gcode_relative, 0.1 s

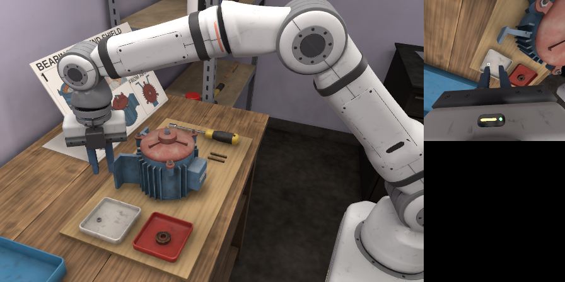R 660 232 142, -1 0 -100, -75 -66 1, 19. Camera 227 622 602, 35 -74 -57, -89 -46 5

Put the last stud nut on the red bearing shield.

G91 G1 X-0.9 Y9.0 Z-13.7 A0.2 B0.1 C11.1 S19.2
